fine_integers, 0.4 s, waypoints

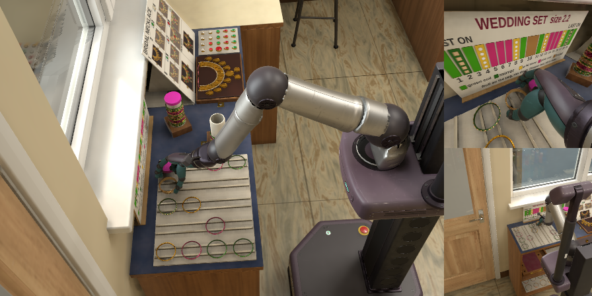R 680 -75 39, 46 34 -82, 68 -73 7, 67, tips 15 6 125, 23 88 125, 7 88 125, -10 40 66, -22 39 60. Base. Camera 451 798 1297, 3 -62 -78, -100 3 -6
68027,-7546,3892,-26510,-10774,-8687,6713,1466,569,12479,2346,8801,12541,652,8762,12541,-998,4037,6591,-2171,3938,5955,0,0,0

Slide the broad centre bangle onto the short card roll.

68128,-7510,3112,-26510,-10773,-8713,5547,1475,1019,12479,2346,8023,12540,650,8089,12541,-999,4036,6602,-2150,3940,5962,0,-3,0
